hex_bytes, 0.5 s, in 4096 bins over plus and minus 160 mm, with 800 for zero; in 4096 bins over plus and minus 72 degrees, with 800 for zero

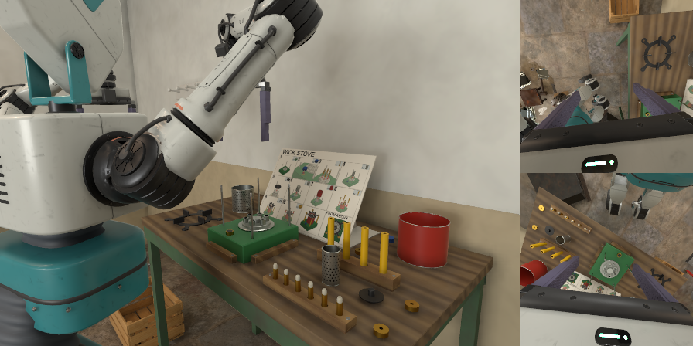R -50 49 781, 0 100 0, -88 0 47, 128. L -451 70 917, 0 100 0, 72 0 69, 128. Base. Camera 398, -1 18 98, 100 3 0

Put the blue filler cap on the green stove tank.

8097F58028008008000007FD8088028008008000008D2807869
